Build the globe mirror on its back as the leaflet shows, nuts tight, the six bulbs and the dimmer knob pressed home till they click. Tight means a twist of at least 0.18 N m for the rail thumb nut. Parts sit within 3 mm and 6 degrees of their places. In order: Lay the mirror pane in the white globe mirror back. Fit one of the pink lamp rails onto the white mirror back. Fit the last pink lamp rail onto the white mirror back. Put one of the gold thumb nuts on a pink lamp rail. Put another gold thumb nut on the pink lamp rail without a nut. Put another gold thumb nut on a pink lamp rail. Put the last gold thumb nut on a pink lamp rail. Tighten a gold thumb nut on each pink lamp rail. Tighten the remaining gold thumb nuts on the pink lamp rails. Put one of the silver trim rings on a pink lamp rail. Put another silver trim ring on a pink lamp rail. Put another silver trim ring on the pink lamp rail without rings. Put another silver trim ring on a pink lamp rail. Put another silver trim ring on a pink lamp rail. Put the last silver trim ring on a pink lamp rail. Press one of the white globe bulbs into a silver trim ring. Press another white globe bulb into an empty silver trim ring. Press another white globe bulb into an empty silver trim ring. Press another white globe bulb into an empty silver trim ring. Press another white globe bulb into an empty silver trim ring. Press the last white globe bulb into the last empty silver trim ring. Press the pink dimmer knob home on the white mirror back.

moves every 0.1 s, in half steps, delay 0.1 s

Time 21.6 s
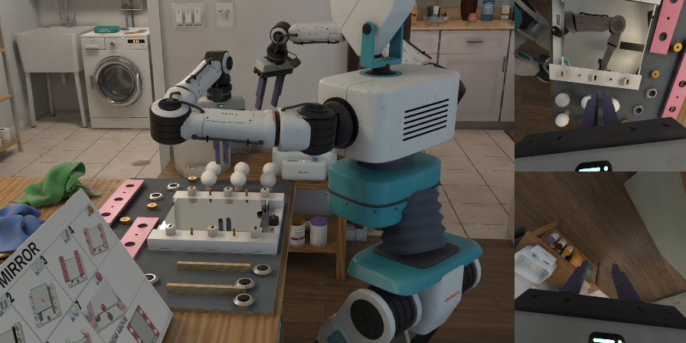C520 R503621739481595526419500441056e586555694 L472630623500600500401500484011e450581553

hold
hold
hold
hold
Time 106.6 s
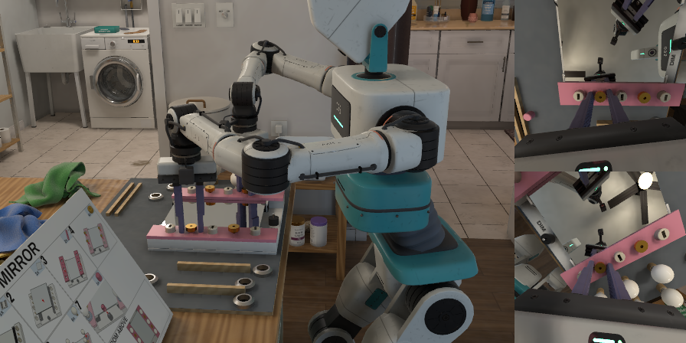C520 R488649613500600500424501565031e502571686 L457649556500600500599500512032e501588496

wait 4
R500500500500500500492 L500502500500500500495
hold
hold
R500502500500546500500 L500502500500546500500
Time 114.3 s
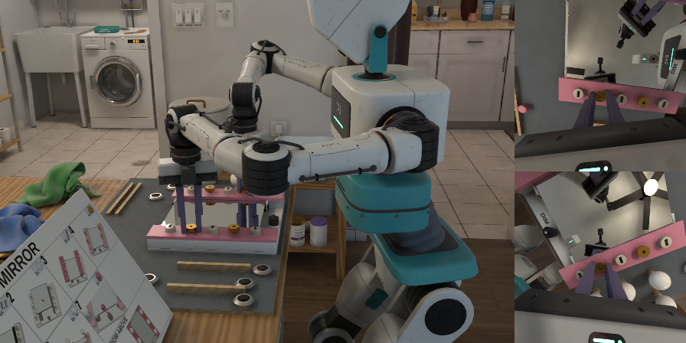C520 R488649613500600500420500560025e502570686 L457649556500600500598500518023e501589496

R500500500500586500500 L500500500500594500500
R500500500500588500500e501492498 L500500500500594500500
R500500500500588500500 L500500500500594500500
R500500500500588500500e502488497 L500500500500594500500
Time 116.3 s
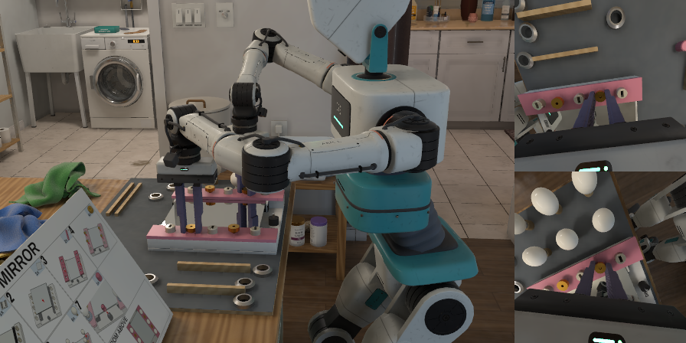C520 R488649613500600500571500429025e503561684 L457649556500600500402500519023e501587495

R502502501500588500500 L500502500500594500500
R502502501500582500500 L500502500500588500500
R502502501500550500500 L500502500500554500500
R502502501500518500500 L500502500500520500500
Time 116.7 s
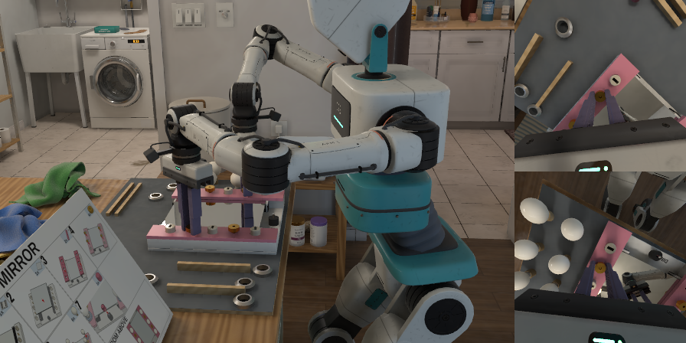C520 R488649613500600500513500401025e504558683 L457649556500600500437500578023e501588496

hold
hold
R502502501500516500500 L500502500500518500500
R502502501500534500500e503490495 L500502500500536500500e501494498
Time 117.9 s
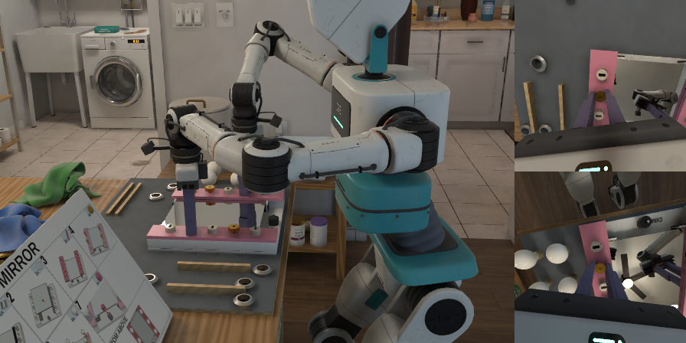C520 R488649613500600500458500409025e504556682 L457649556500600500488500599024e501587496

R499502502500518500500 L500502500500520500500
R499502502500536500500 L500502500500538500500
R499502502500544500500 L500502500500544500500
R499502502500544500500e503488495 L500502500500544500500
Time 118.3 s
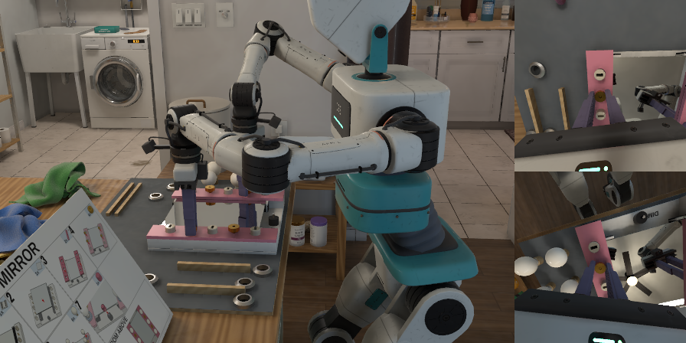C520 R488649613500600500447500415025e505555682 L457649556500600500502500600025e501587496

R500502500500542500504 L500502500500544500500
R502502501500540500500 L500502500500542500500
R500502500500526500500 L499502502500526500500
R500502500
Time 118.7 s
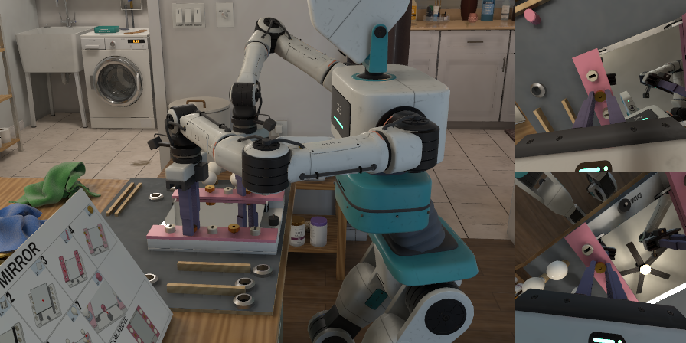C520 R488649613500600500423500436023e505553681 L457649556500600500534500594025e501588496

hold
hold
L500502500
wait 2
R500502500500520500500
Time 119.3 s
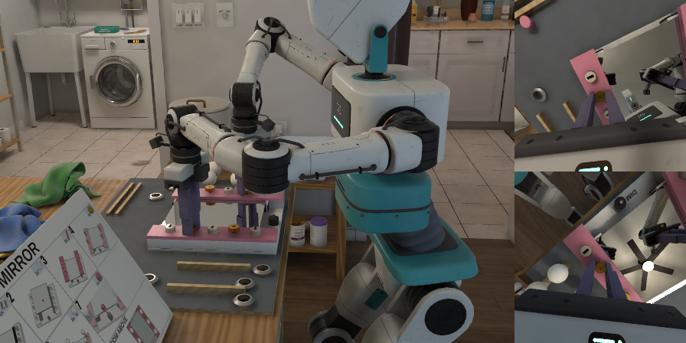C520 R488649613500600500421500439023e505553680 L457649556500600500537500593024e501588496

R500502500500538500500
R500502500500544500500
R500502500500542500500
R500502500500544500500
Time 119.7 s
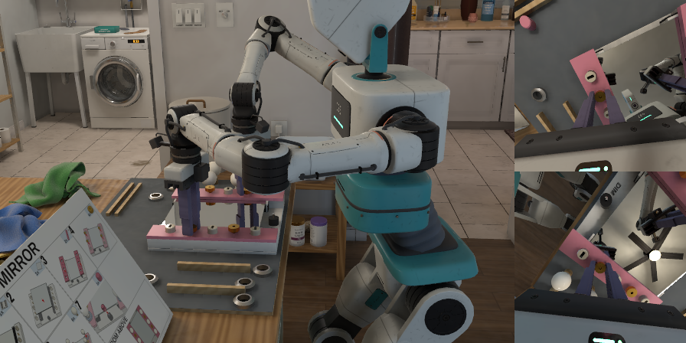C520 R488649613500600500408500461024e505552680 L457649556500600500537500593024e501588496

R500502500500542500500
R501502498500526500500
R501502498500510500500
hold
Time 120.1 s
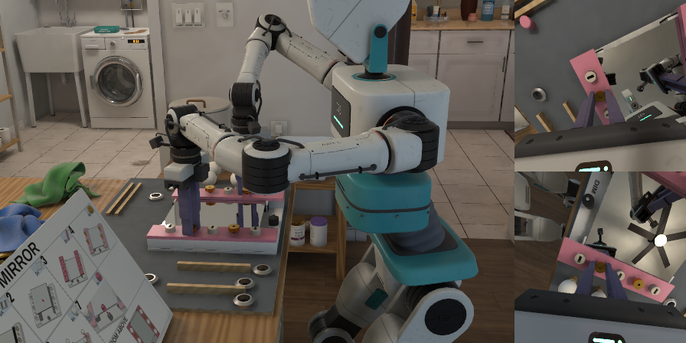C520 R488649613500600501402500483025e506551679 L457649556500600500537500593024e501588496

hold
R500500500500500500500
hold
hold
hold
R500500500500500500513 L500502500500500500514
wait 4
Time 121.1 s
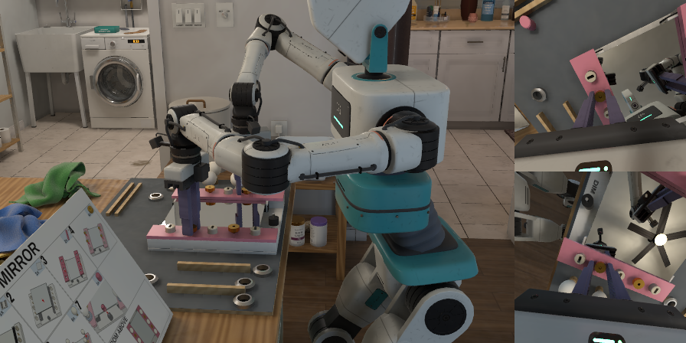C520 R488649613500600501401500483038e506551679 L457649556500600500537500593024e501588496

hold
hold
hold
R500486500 L501488503
R498472499498496499503 L502474504500494500500
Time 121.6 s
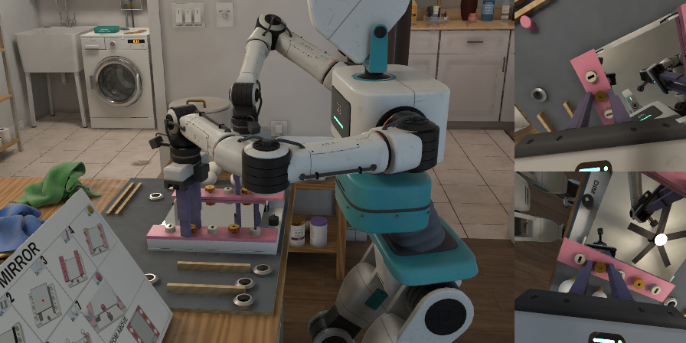C520 R488649613500600501401500483038e506551679 L457649556500600500537500593038e501588495

R493468500498470499500 L507466500500472500500
R486474501500436500500 L513470498500444500500
R484484500500410500500 L515480497500418500500
R486490501500396500500 L514490499500402500500e505490491
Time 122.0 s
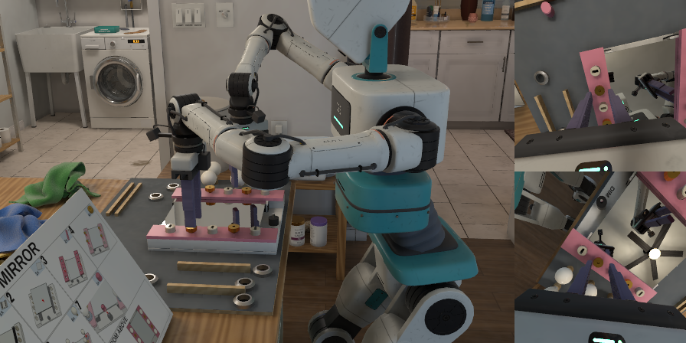C520 R486642613500600500412500452041e507551681 L459642556500600500508500600038e501585495

R487494502500390500500e494516506 L513494498501394498500
R487496502500388500500e491510504 L513494498501392498500e502496492
R488496500500388500500e491512504 L513496498500392500500
R487500502500390500500e494520506 L513500498500392500500
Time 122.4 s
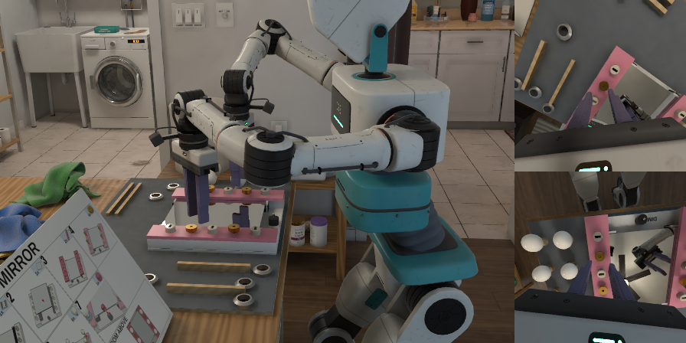C520 R483641614500600500477500403041e505555683 L462641556500600501434500575038e502583493

R487496502500390500500 L512496500500392500500
R488496500499388502500 L512496500501394498500
R487498502499388502500 L513498498499394497500
R487498502500388500500e495514501 L513498498499392497500e503492495
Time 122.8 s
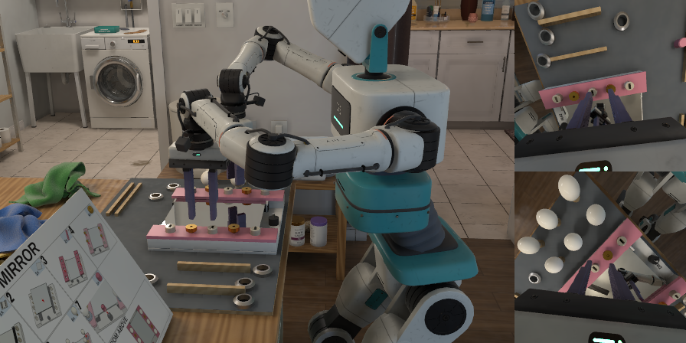C520 R481640614500600500557500418041e504560684 L465640556500600501400500504038e503584491

R488498500500388500500e496510500 L513498498500392500500e504490493
R488498500500390500500e496514500 L513498498500392500500e502494492
R487498502500390500500e495516501 L512498500500392500500e503496495
R487498502500388500500e495514501 L512498500501392498500e503496495
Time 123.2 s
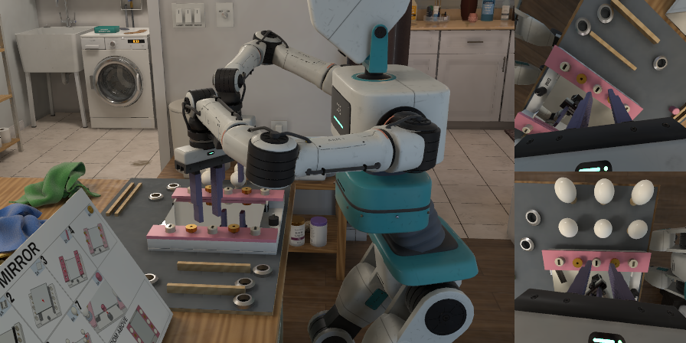C520 R478640614500600500599500488041e503563684 L468640555500600500429500429038e504583490

R487500502500388500500e496514500 L513498498501394498500e502496492
R486498501500388500500e496514500 L513498498500394500500e503496495
R487498502500388500500e494514499 L513498498500392500500e505496496
R488498500500388500500e494512499 L514498499501392498500e505494496
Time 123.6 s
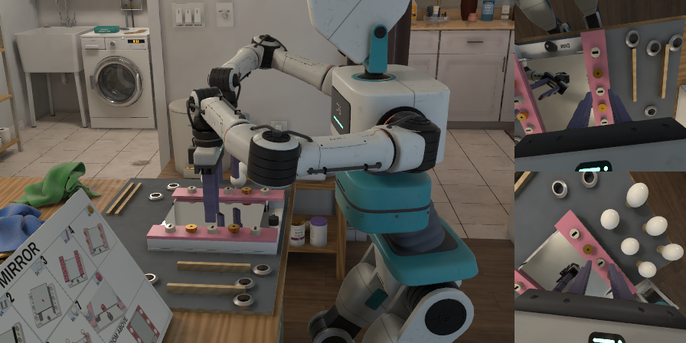C520 R475639614500600500574500567041e502566685 L470639555499600500503500400038e504582489

R488500500500390500500e495512497 L513500498501392498500e503494495
R487500502500390500500e497512498 L513500498500392500500e501494494
R487500502500388500500e497512498 L514498499500392500500e502492492
R483498502500390500500e495512497 L517498498501396498500
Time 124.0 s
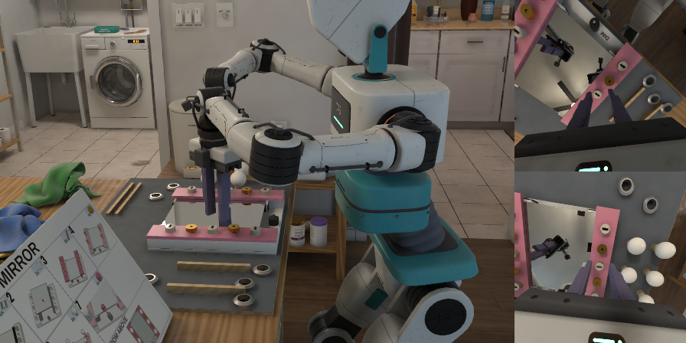C520 R472639615500600500499500600041e501569684 L473639555499600500575501434038e505580487

R473500503502404501500e492510493 L530502496501412498500
R461504503502424501500e492510493 L540506495500434500500
R464514502499456502500 L534514497500464500500
R475522504 L522520499
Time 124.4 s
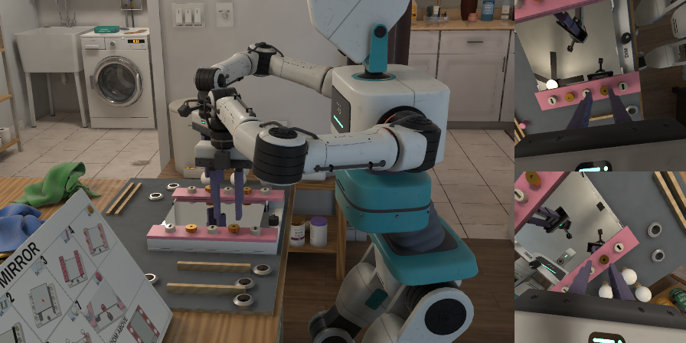C520 R466640615500600500439500579041e499572683 L480640554499600500599501487038e507579484

R487520502 L510518499
R497512501 L503512499
hold
R500502500500500500500
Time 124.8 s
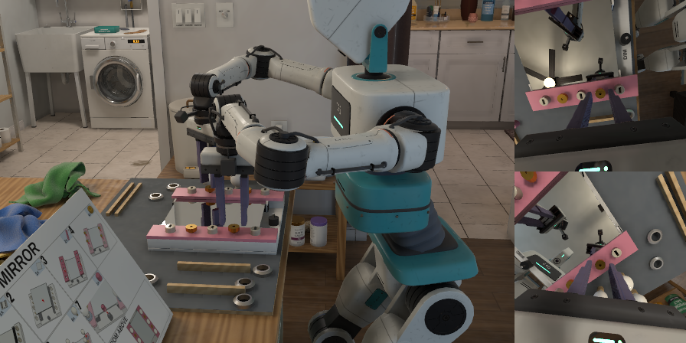C520 R463643616500600500437500578041e498574682 L482643554500600500599500489038e508581483

hold
hold
R500512500 L500512500
R500522500 L499524502
R500524500 L500524500
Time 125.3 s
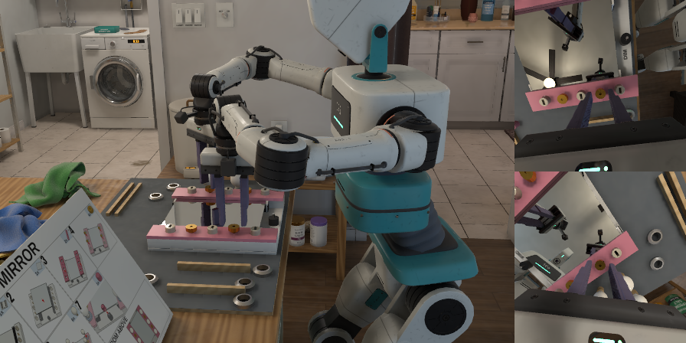C520 R463644616500600500437500578041e498574682 L482644554500600500599500488038e507581483

R500516500500500500479 L500516500500500500481
R502508501 L500508500
hold
hold
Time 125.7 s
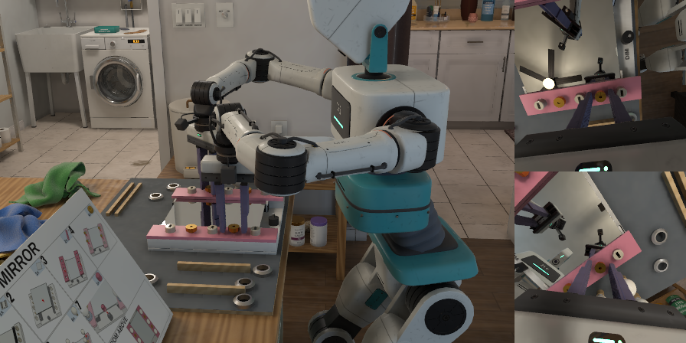C520 R463648616500600500437500578041e498576682 L482648554500600500599500488038e507583483

hold
hold
R500500500500508500492 L500500500500506500500
R500500500500546500500 L500500500500546500492
